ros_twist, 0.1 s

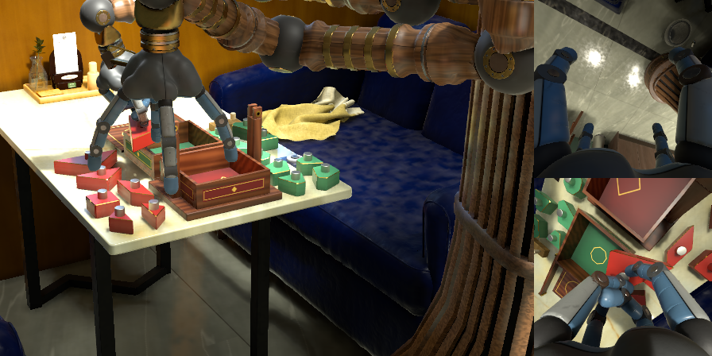R 638 -570 164, -32 -8 -94, 93 17 -33, 0, tips 0 13 158, 19 0 178, 0 -25 113, -18 1 178. L 653 184 359, 0 0 -100, 0 -100 0, 195, tips 0 110 179, 110 0 179, 0 -110 179, -110 0 179. Base. Camera 773 1525 895, -20 -90 -39, -98 20 2

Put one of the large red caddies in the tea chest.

right_twist: {linear: {x: -0.154, y: 0.086, z: -0.003}, angular: {x: 0.01, y: 0.04, z: -1.38}}
right_gripper: {position: 0.000}
right_thumb: {thumb_x: 0.000, thumb_y: 0.000, thumb_z: 0.000}
right_index: {index_x: 0.000, index_y: 0.000, index_z: 0.000}
right_middle: {middle_x: 0.000, middle_y: 0.000, middle_z: 0.000}
right_ring: {ring_x: 0.000, ring_y: 0.000, ring_z: 0.000}
left_twist: {linear: {x: 0.004, y: -0.001, z: -0.002}, angular: {x: 0.00, y: 0.00, z: 0.00}}
left_gripper: {position: 0.195}
left_thumb: {thumb_x: 0.000, thumb_y: 0.000, thumb_z: 0.000}
left_index: {index_x: 0.000, index_y: 0.000, index_z: 0.000}
left_middle: {middle_x: 0.000, middle_y: 0.000, middle_z: 0.000}
left_ring: {ring_x: 0.000, ring_y: 0.000, ring_z: 0.000}
cmd_vel: {linear: {x: 0.000, y: 0.000}, angular: {z: 0.00}}
